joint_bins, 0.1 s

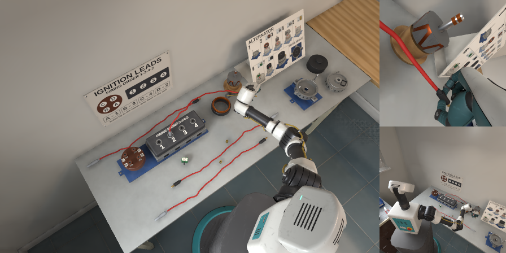R joints 2 49 71 4 -77 59, 309 -704 59, -34 -17 -93, 34 -94 5, 1, tips 17 34 106, 19 54 109, 7 44 62, -10 41 56, -22 41 51. Torso joints 450. Base. Camera 227 175 1374, 21 -37 -90, -88 -48 -1

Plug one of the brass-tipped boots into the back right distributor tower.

121 128 147 125 116 144 0 128 130 127 129 126 126 128 128 128 128 128 128 128 128 128 128 128 128 128
